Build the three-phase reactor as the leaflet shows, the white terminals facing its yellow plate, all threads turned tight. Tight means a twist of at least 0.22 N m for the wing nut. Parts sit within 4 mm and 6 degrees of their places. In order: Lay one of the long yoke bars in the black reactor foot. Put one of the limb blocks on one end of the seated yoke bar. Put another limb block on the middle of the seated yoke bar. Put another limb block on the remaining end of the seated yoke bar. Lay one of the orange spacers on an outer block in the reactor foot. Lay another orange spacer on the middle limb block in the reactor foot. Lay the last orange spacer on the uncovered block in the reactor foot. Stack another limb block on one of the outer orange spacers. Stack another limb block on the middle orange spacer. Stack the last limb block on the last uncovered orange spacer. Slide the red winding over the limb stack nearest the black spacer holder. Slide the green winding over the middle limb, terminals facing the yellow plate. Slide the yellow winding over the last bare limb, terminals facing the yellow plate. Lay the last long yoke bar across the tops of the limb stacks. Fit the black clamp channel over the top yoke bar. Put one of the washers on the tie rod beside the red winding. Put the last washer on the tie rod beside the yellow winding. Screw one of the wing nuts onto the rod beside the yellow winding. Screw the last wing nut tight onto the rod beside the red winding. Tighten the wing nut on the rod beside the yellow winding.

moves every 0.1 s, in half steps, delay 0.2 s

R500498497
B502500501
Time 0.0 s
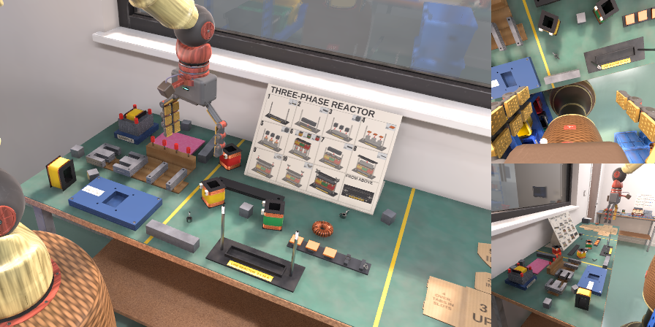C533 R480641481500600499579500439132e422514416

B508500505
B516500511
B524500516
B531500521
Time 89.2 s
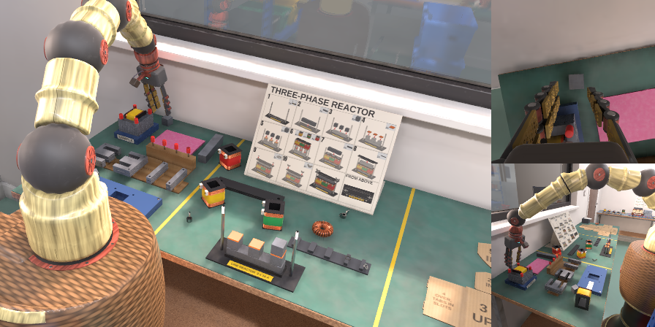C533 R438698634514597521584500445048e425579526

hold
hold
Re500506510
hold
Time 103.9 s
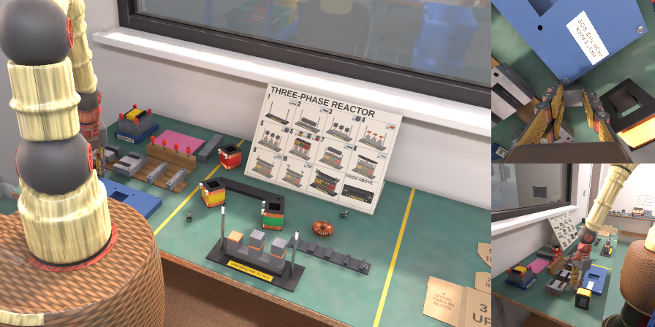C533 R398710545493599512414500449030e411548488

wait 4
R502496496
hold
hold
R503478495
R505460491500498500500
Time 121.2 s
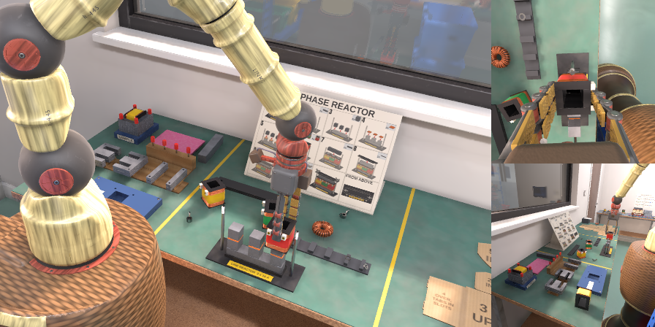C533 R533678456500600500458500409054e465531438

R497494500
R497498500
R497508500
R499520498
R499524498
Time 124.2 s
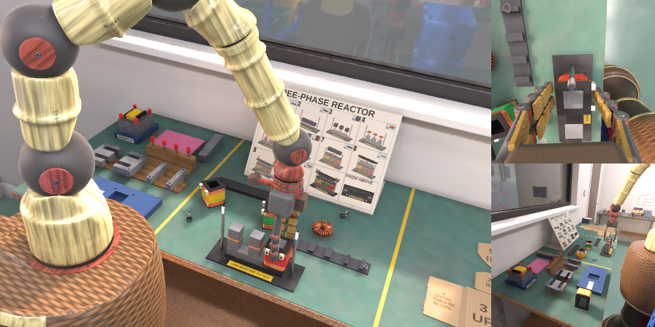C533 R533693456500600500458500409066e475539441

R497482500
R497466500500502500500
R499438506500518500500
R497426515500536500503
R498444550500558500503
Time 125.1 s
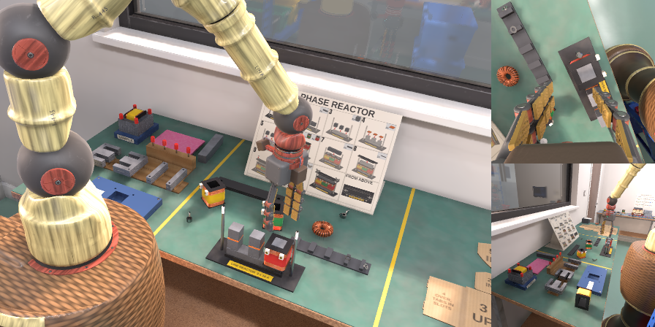C533 R533680469500600499422500437068e468533443

R497520599503572500503
R497520596502568499500
R497520589502562499500
R497520564504544499500
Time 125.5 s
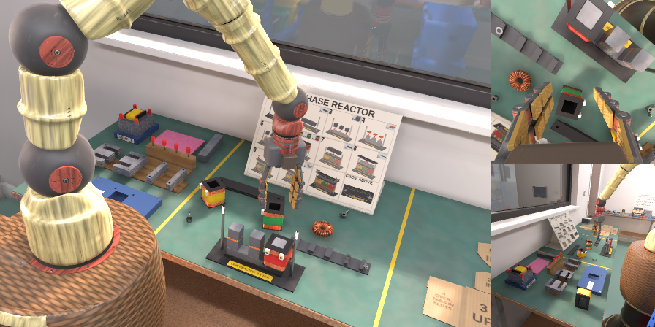C533 R533685490500600499401499485070e472537454

R498520532504526499500
R497510510
hold
hold
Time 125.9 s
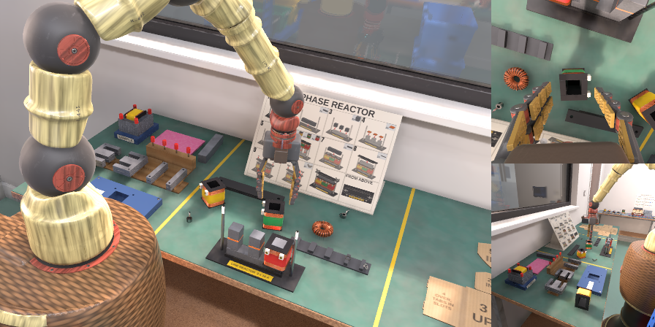C533 R533690501500600499401500513072e475542462

R497498500500500500500
hold
hold
R499508498
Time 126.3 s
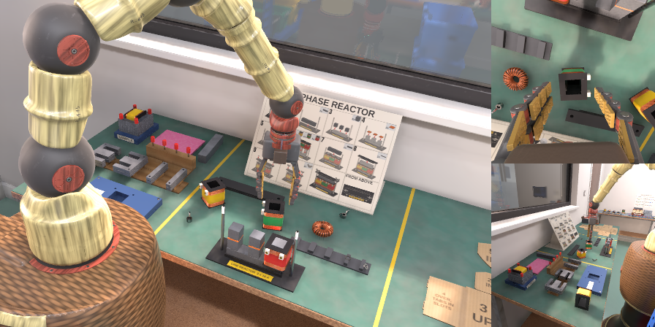C533 R533690502500600500401500513072e475543462

R496522498500500500497
R496538498
R497546500500498500488
R497544500
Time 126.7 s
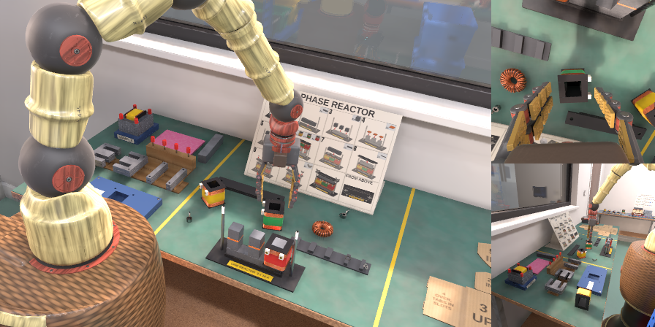C533 R533694502500600500401500513072e476544463

R496532498
R499512498
hold
R497496500
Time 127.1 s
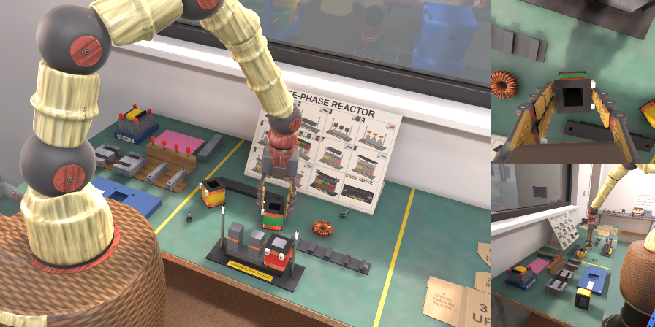C533 R533702502499600500401499512060e480549466

R497496500502500499460
R497498500502500499460
R499496498500500500460
R497496500499500498490
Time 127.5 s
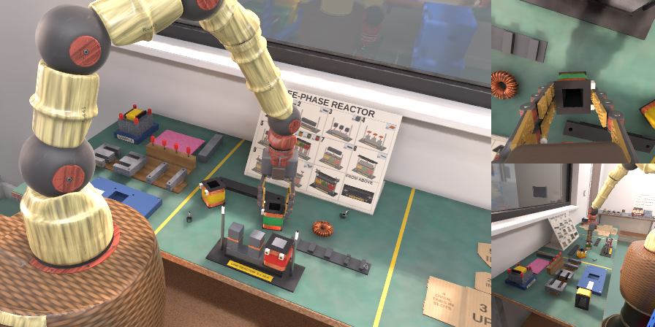C533 R533702502500600500401500512055e480550466

R497498500499500498490
R497498500500500500490
hold
hold
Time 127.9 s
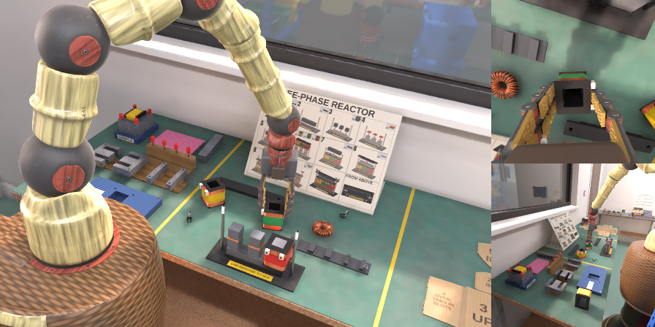C533 R533702502500600500401500512054e480549466

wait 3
R499482498
R499464498500496500500
R500432500502484499500
R495408497500470500500
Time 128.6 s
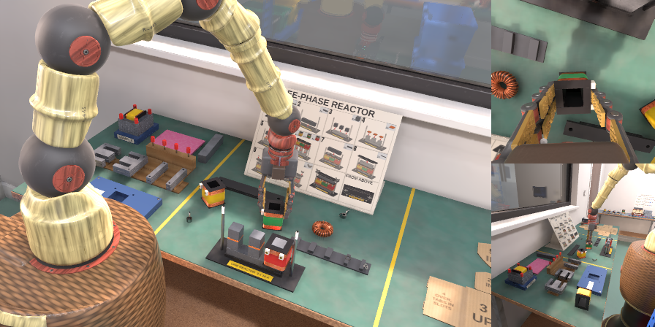C533 R533702502500600500401500512054e480549465

R492400483499456498500
R486410466499446498500
R479432448500442500500
R475454433498440501500
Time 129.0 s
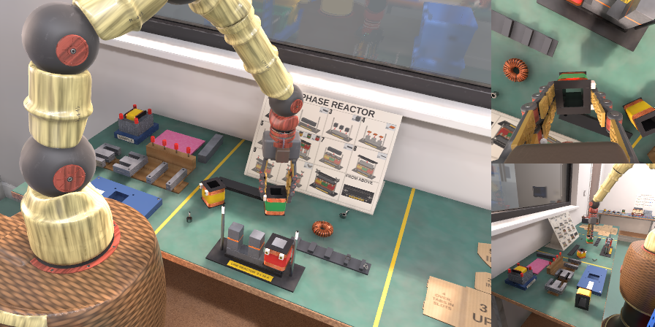C533 R533686500500600500400500492054e473540460

R471470421498440501500
R470478417497440500500e467482458
R467482416497440500500
R466482415497440500500
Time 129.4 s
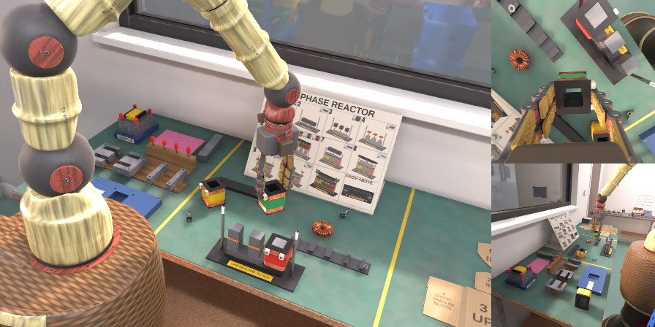C533 R528676488500600501413501451054e464532450

R468482418497442500500
R473486424497446500500
R481500446497462500500
R488512471498480501500
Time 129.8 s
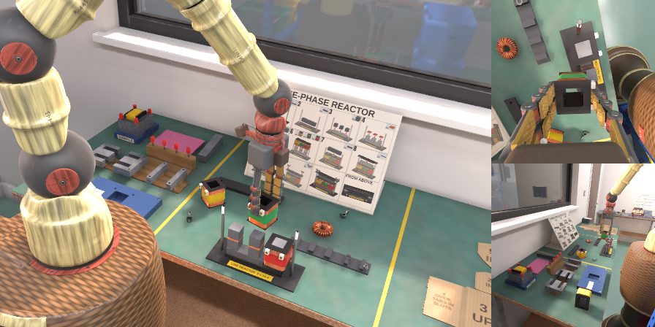C533 R521674470501600500441501419054e456528441

R494512489498492501500
hold
hold
hold
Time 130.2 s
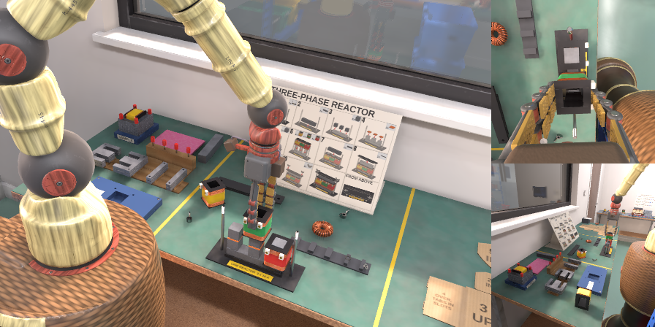C533 R519676463500600500458500409054e455527439

hold
hold
hold
R498500501
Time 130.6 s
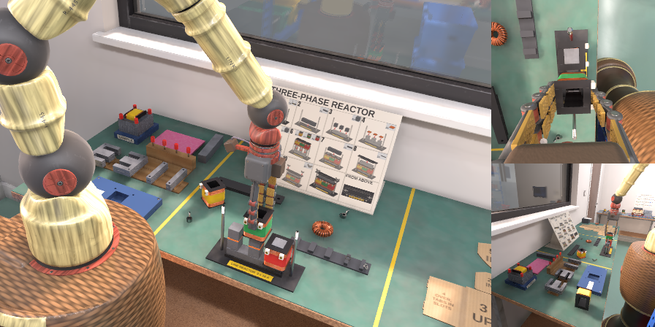C533 R519676463500600500458500409054e455527438

R498504501
R497506500
R497504500
hold
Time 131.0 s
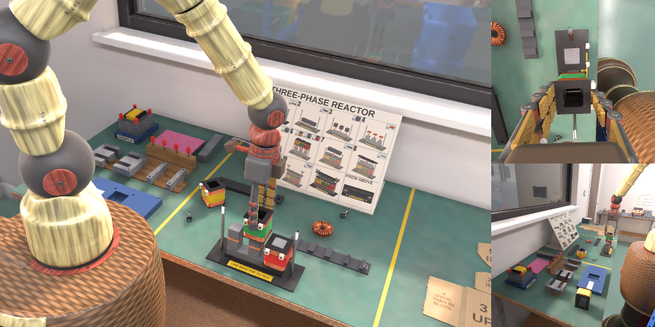C533 R519677463500600499458499409054e456528439

hold
hold
R499508498
R499522498
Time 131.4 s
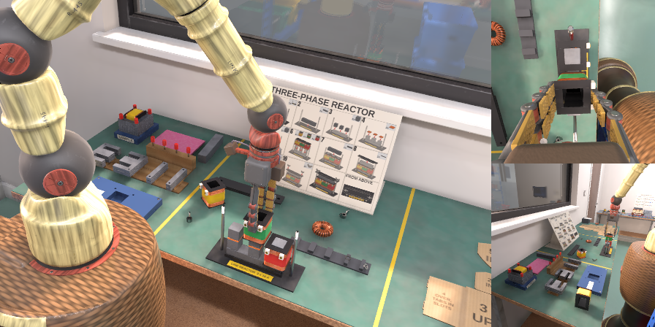C533 R519678463500600499458500409054e457528439

R497528500
R497520500500500500500
R496512498
R496506498
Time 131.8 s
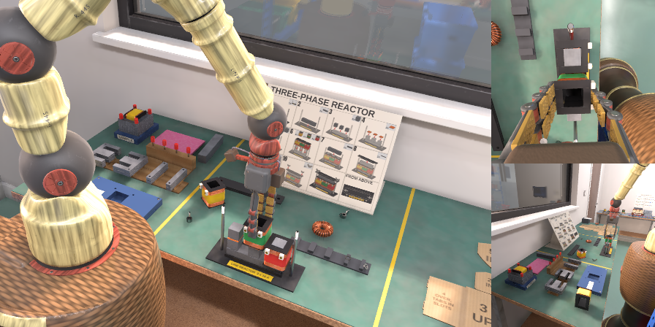C533 R519683463500600499458499409054e460530440

R496504498
R496504498
hold
hold
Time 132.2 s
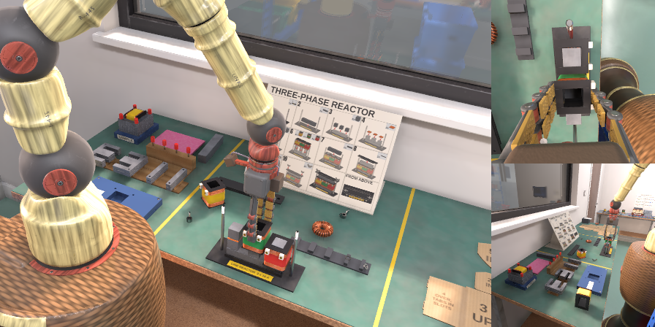C533 R519686463500600499458499409054e462532441

R497494500
hold
R497496500
R499504498
R499514498
R499522498
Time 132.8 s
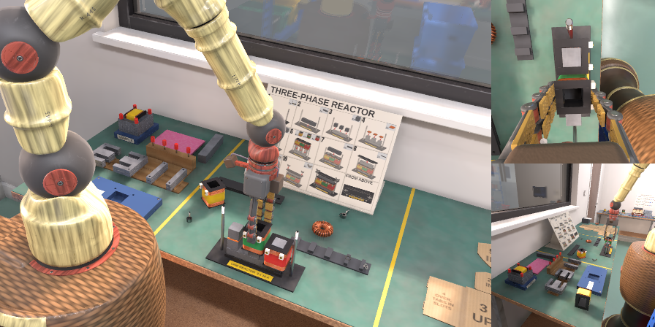C533 R519687463500600499458499409054e462532441

R499524498
R499516498
R497508500
R497500500
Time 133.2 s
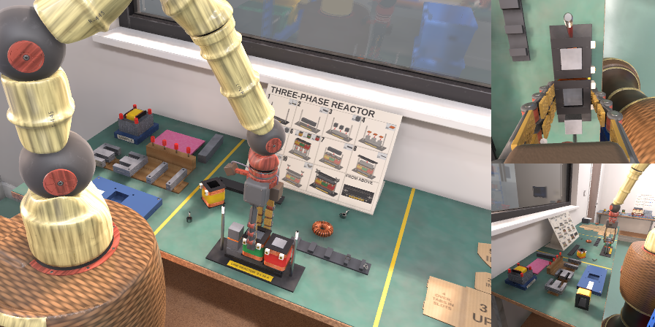C533 R519693463500600499458499409054e466535443

hold
hold
R497500500500500500512
hold
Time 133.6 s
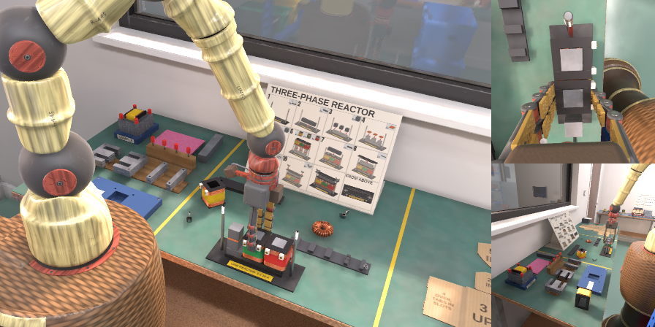C533 R519693463500600500458500409054e467536443

hold
hold
hold
hold
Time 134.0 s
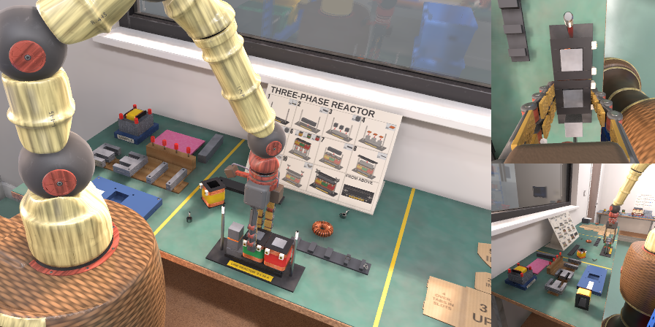C533 R519693463499600500458500409055e467536443

hold
hold
hold
hold
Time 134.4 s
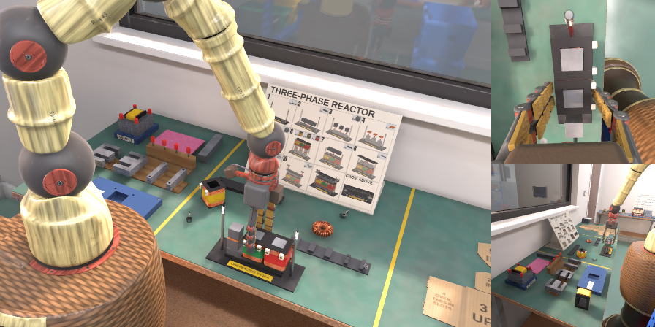C533 R519694463500600500458500409066e467536443

R497480500
R497458500
R497426500
R495404504500502500500
R484406528500508500500
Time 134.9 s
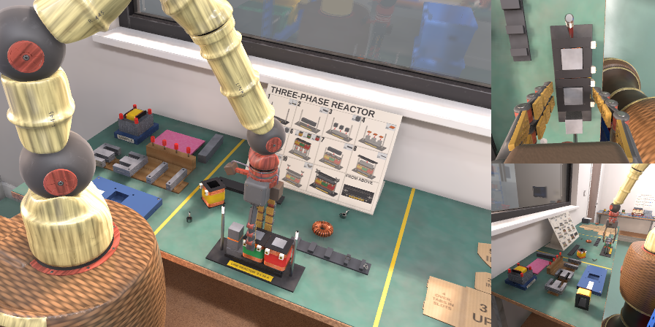C533 R519690463500600500458499409066e465534442

R472426555500516500503
R460468582500524503503
R453504598500528503500
R448526602501528502500
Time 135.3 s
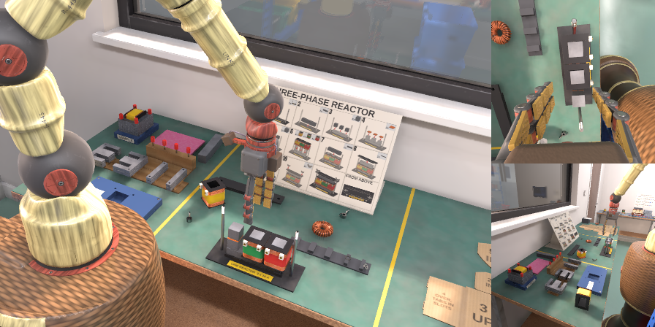C533 R516673468501600500453500412066e452526440

R450530601503528500503
R448530599503530500500
R447530601503530500500
R447532601503530500500
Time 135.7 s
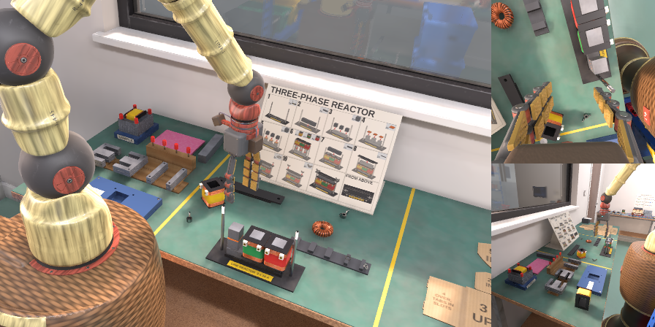C533 R507676489500600499436499423071e452528448

R448532599503530500500
R450532598504528502500
R452530591504526502503
R465528566503520500503
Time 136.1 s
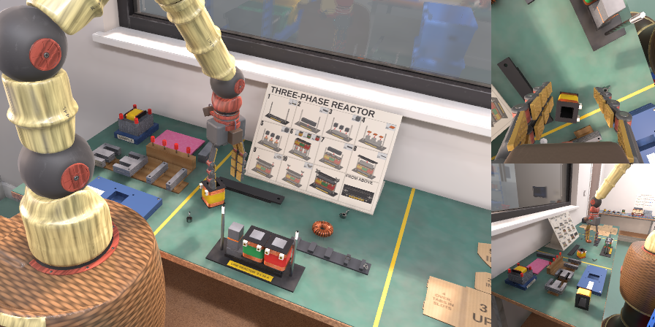C533 R497683510501600498421500439071e453532461

R480524536503512500503
R491516515503504500503
hold
hold
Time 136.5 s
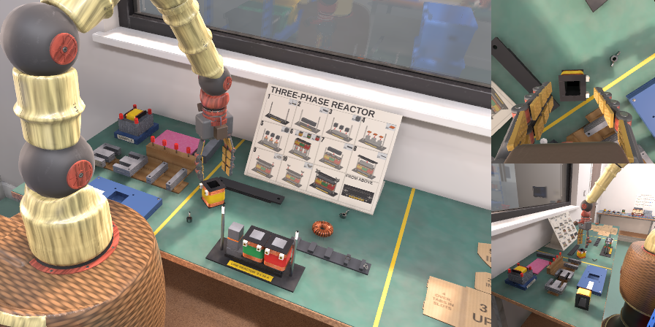C533 R490689524501600499413500451073e453537471

hold
hold
hold
hold
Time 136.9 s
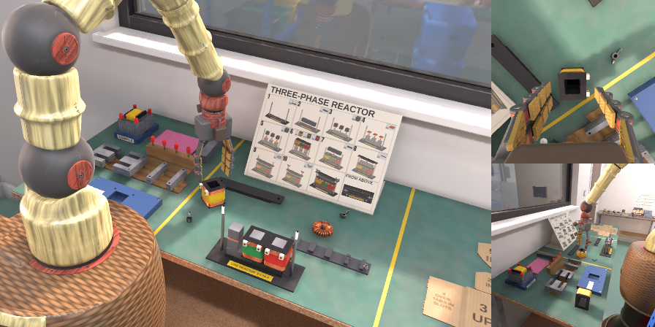C533 R490690525500600500413500451074e453538471

hold
R502498496
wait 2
R500496497
hold
R500498497
R502508499
R502522499501500502496
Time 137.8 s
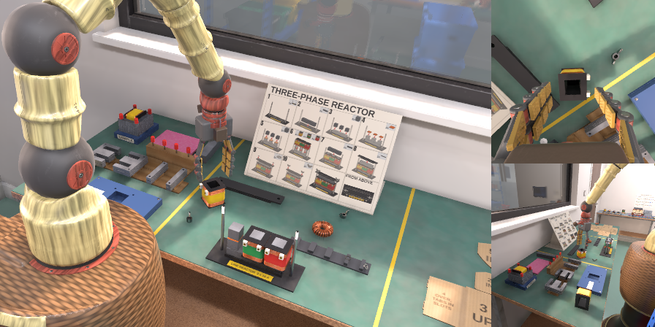C533 R490690524500600500413500451074e453538471

R502538499
R502548499500500500487
R500544497
R499530496
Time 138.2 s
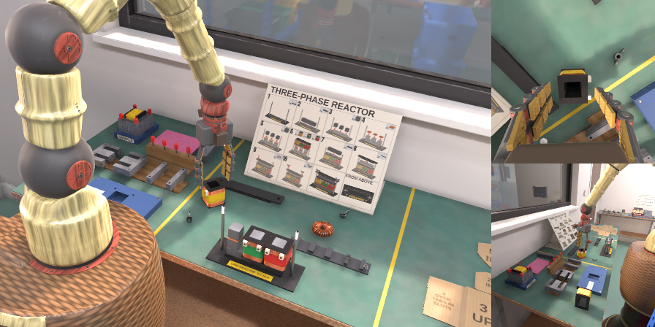C533 R490695525500600500413500451073e456541474

R500512497
hold
hold
R499496498500500500460
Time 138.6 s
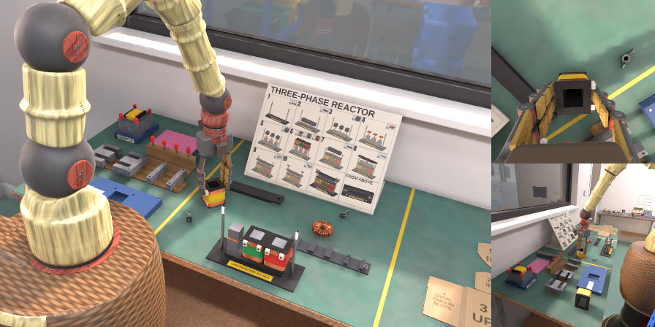C533 R490702524500600500413500451061e458545477

R499498498500500500460
R500498497500500500460
hold
R500496497502500499460
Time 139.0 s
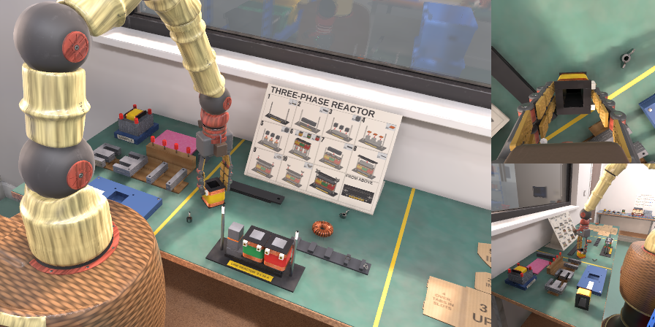C533 R490702524500600500413500451060e458545478

R499496498502500499490
R499496498500500500490
R500496500500500500490
hold
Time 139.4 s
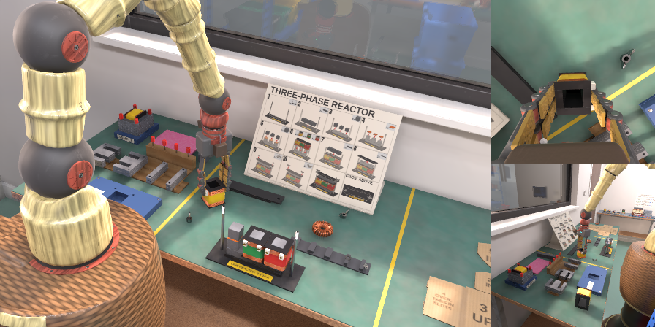C533 R490702524500600500413500451054e458545477

hold
R500496497
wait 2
R500482497
R500464497
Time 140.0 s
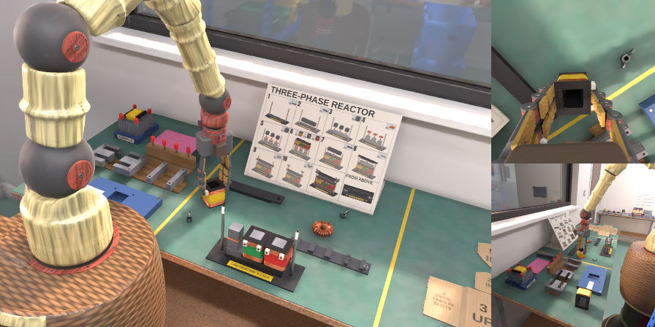C533 R490702524500600500413500451054e458545477

R503434490500494500500
R505412478500486500500
R514408453500482500500
R520420428500478500500
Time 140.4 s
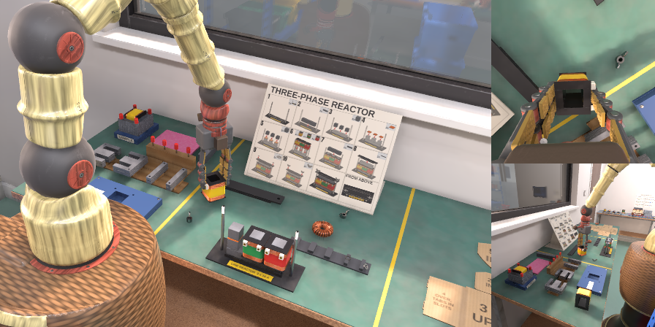C533 R491694523500600500414500448054e456541474

R524432415498478501500
R526436413498476501500
R527438412497476500500
R526440411497476500500
